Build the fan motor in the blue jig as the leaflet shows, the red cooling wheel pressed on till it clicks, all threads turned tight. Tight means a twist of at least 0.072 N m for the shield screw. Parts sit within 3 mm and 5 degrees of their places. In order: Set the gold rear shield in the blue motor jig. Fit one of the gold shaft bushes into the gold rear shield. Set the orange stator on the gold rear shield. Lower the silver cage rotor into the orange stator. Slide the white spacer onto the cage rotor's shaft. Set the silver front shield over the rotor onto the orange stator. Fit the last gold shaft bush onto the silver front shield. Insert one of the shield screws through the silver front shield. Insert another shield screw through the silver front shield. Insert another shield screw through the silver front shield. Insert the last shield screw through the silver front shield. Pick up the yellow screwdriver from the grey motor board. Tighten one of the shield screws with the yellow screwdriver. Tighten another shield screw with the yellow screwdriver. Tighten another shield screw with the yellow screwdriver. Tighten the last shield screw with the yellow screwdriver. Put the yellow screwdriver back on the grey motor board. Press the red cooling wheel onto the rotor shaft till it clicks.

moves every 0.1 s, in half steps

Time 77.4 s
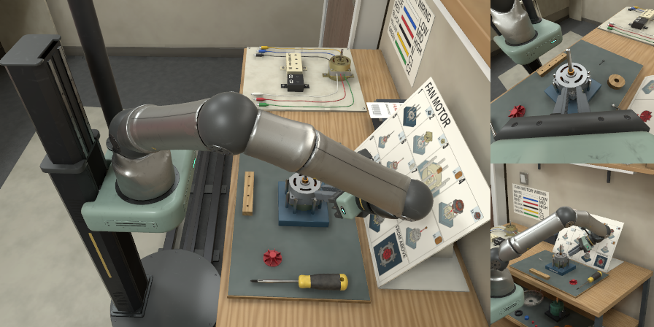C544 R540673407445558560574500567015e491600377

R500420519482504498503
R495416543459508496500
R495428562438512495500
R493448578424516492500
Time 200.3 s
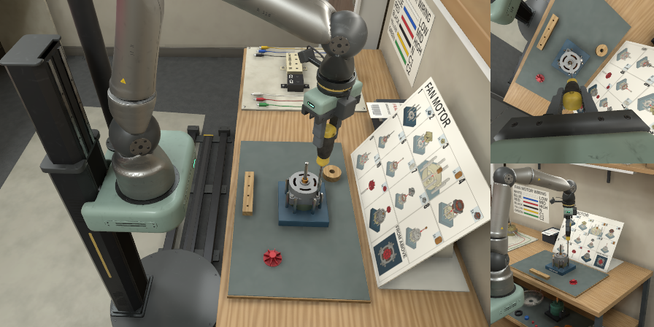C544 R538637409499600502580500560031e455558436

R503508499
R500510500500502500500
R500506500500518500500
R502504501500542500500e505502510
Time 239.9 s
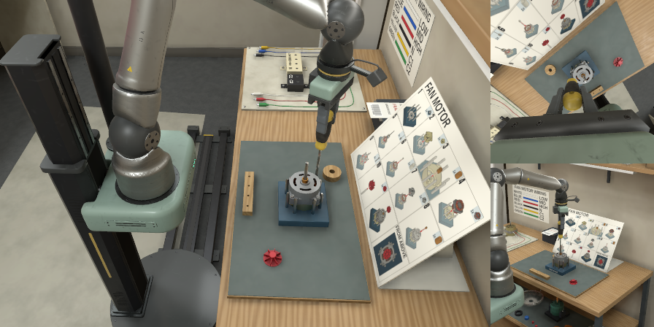C544 R541638422500600499434499425031e460563460

R498504499496612501500e528534570
R497504497496614499500
R498504499496614501500
R498504499496612501500e540552565
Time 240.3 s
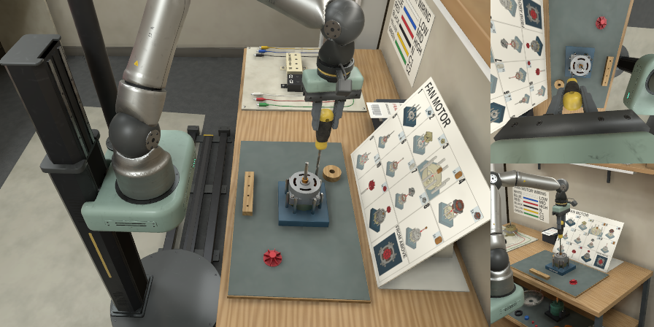C544 R540638421498600499400498500031e467570473

R498504499497612501500
R497504501496614501500
R497504501496614501500
R497504501497612501500e543562545
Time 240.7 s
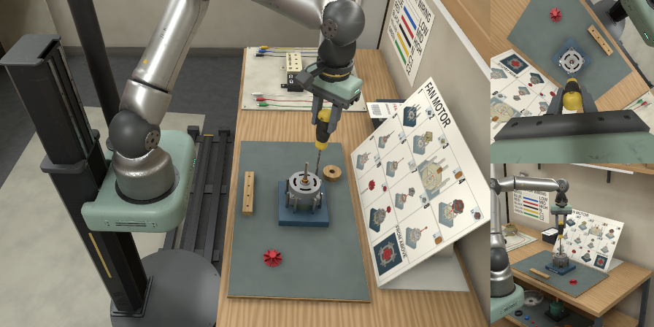C544 R539638422497600500435498576031e475581484

R499504502497612501500
R499504502497614503500
R499504502497614501500
R499504502497612501500
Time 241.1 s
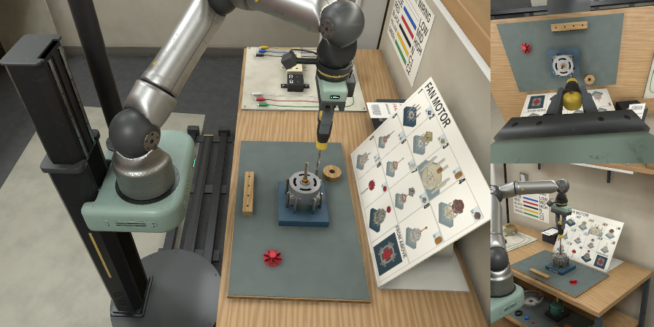C544 R539638422498600502515498599031e484593490

R501504504497610503500e539564522
R503504503497596503500
R501504503497576501500
R500504500497544501500
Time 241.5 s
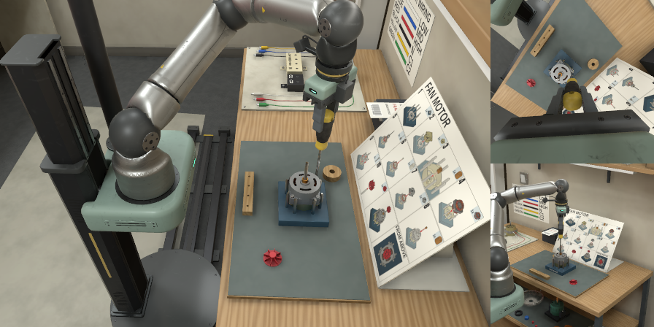C544 R539638423499600502576499565031e490604493

R500504500499516502500
hold
hold
R500498500499494502500
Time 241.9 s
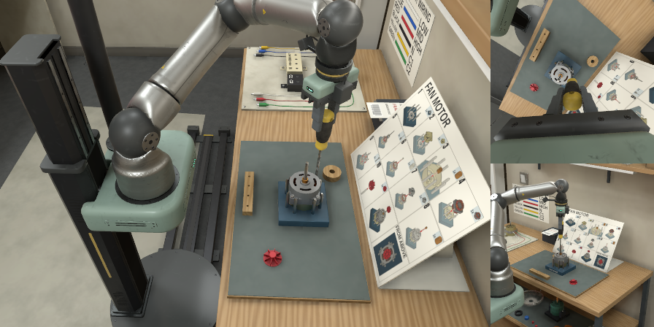C544 R540638423499600502580499560031e491605493

R500492500500486500500
R498492499500474500500
R498496499500458500500
R499498497500428500500e479470494
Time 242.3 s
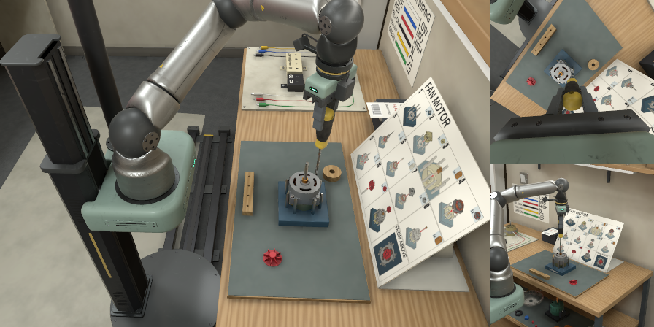C544 R539637423498600502566500575031e489601493

R499498497500404500500
R499500497500394500500
R499500497500392500500
R499500496500392500500e466450477
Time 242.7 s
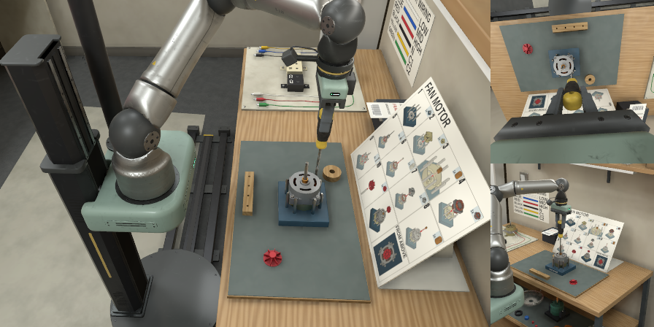C544 R539637422497600500494499600031e481590489

R501500496502392501500
R501500498502394501500
R501498498500392500500
R503498499501392498500e463452461
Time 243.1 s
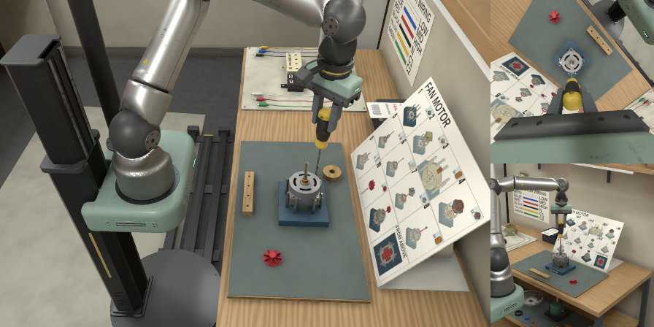C544 R539638422497600499429498571031e473579482

R503498497502392501500
R503500499502392501500
R504500501500392500500
R502500501500394500500
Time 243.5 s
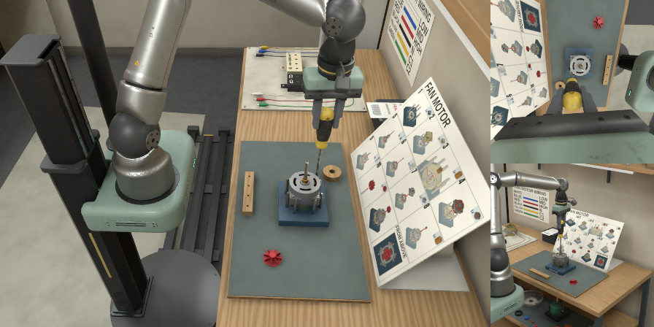C544 R540637421498600497401498484031e465569471

R504498501502394501500e470466442
R502498501502392501500
R501500503500392500500
R501500503501394498500e478478448
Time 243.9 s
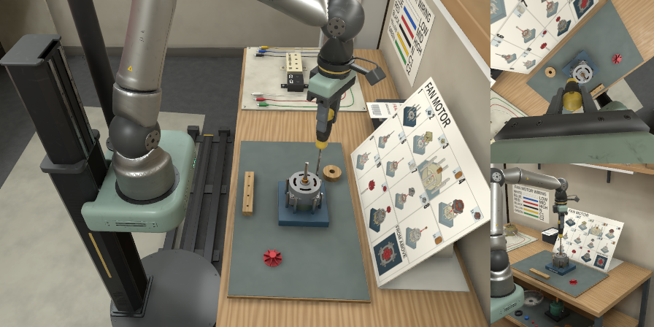C544 R541638422500600497445498417031e459562457

R501498504502394501500
R501498504502392501500
R501498503500392500500
R499500502500392500500e492494474
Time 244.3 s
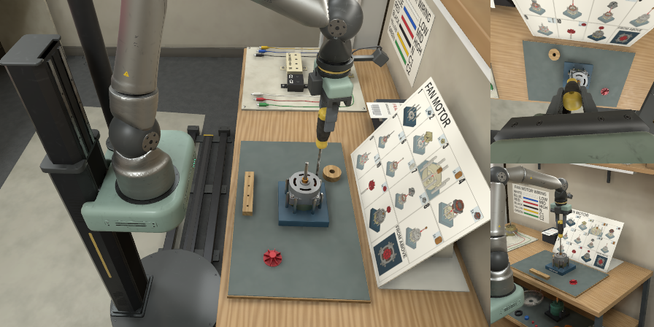C544 R541637422501600499514499401031e455558447

R499500504502392501500
R497500503502392501500
R497500501500392500500
R497500501500392500500
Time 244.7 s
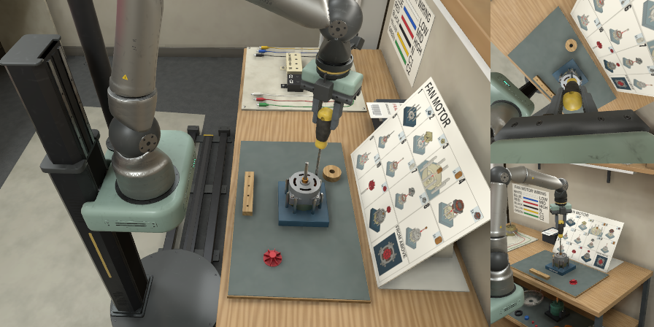C544 R540638423501600501588500453031e454558443

R497498501500392500500e498500493
R497498501503392499500
R497500501502396501500
R497500497500408500500
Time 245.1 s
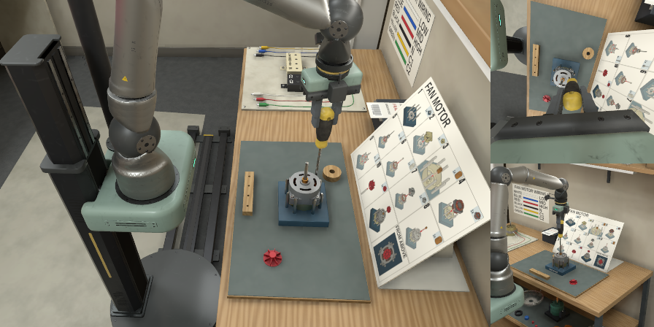C544 R540637423499600502595500532031e454558441

R498500499500426500500
R498500499500458500500
R501500498500486500500
hold
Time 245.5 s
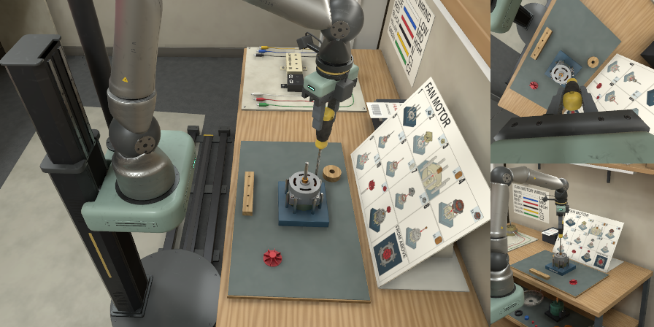C544 R540638423499600502577500563031e454557440

hold
R499500502500500500500
R501502504
R501506503
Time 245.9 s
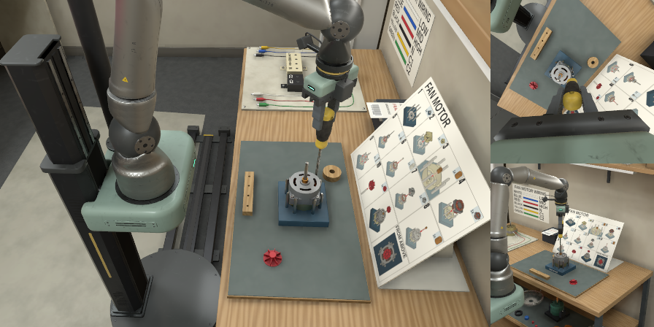C544 R540638423499600502577500564031e454557440

R500510500500502500500
R500506500500520500500
R500504500500542500500
R502504501500574500500e502502511
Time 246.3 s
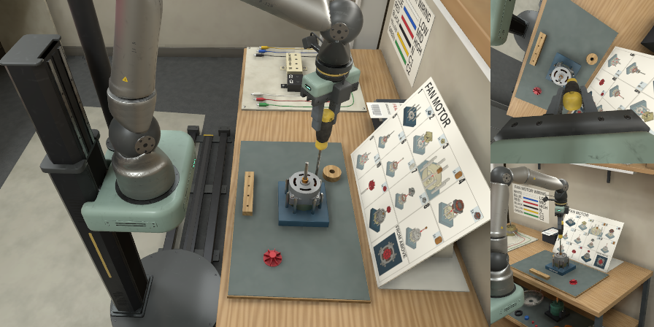C544 R540638423499600502590500544031e454557440

R502504501500602500500
R503504503500612500500
R504504501500616500500
R504504499500616500500e506502519
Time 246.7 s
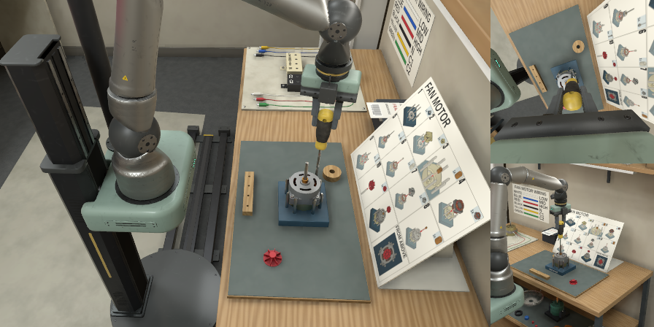C544 R540639423501600501592500461031e454558442

R504504499500616500500
R503506499500616500500
R503506499500616500500e505506527
R503506499498616499500
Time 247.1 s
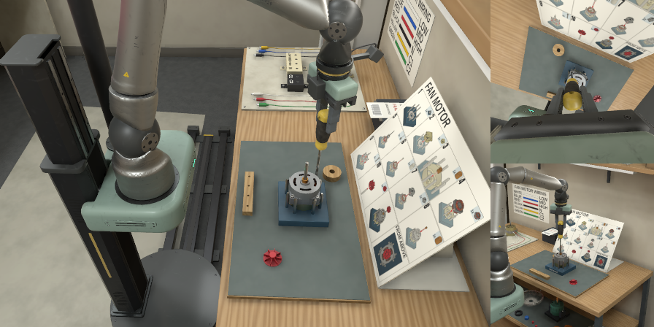C544 R541639423501600499529499404031e456559447

R501506498498616499500e509510539
R501506498501618498500
R501506498498618499500e519520554
R501506498498616499500
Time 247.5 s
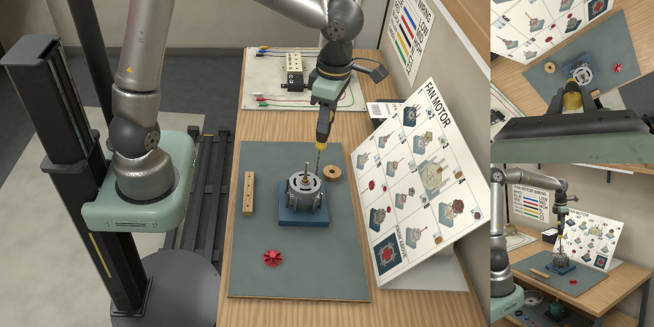C544 R541639422500600498444498417031e459562457

R499506497498616499500e525530566
R498506499498616499500
R497506501498616499500
R497506501498616499500e537546569
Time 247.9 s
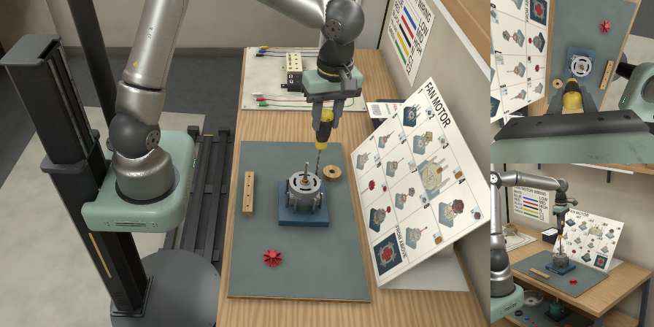C544 R540639422499600498402498479031e465568470

R497506501498616499500
R499506502497616501500
R497506501497616501500
R497506501497616501500e544562550
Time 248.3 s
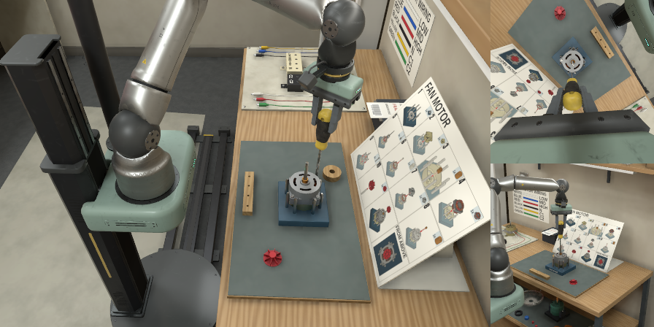C544 R539639422498600500429498571031e473579482

R499506504497616501500
R499506504497616501500
R499506504497616501500
R499506504499616502500e543564528
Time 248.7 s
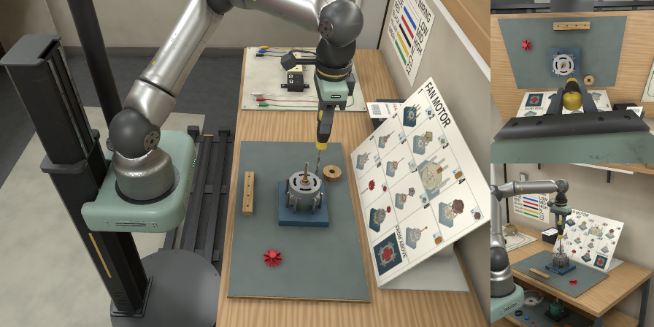C544 R539639422499600501509499600031e482591490

R501506504499612502500
R501506504499598502500
R501506503499578502500
R501506503499544502500
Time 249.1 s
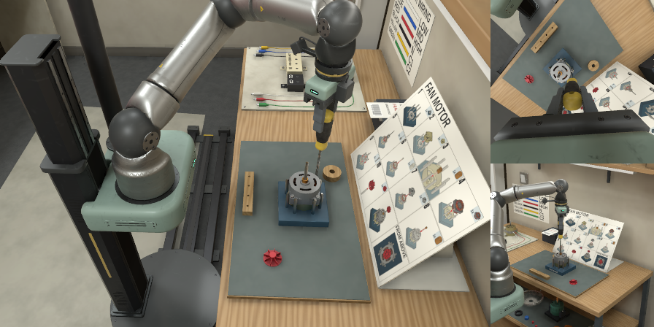C544 R540639423499600502569499573031e489602493

R501506503501516503500
R499506502
hold
R499504502500498500500
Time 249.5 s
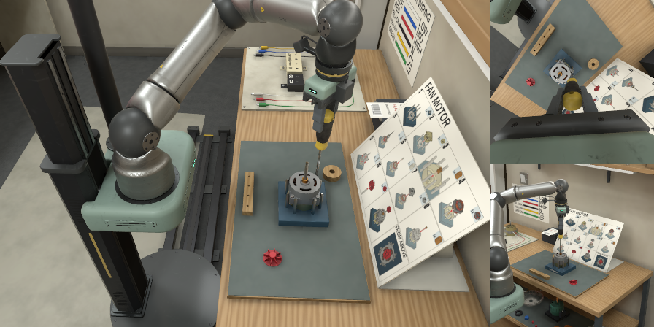C544 R540639423499600502571499571031e490603493

R499498502499494502500
R500492500501486503500
R498492499502474501500
R498496499502458501500e489482496
